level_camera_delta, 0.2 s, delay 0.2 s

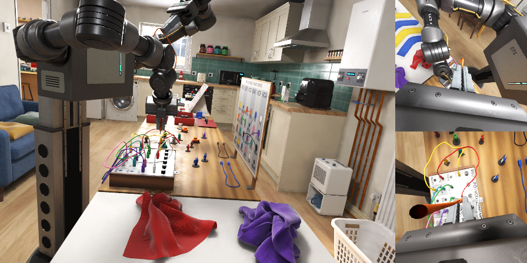R -117 230 993, -5 87 50, 99 -1 11, 9. L -123 -115 979, -53 72 -45, -65 0 76, 3. Base. Camera 1215, 2 23 97, 100 -10 0

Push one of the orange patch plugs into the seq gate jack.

R500500503500499500491 L532525558509445493497 B500500500
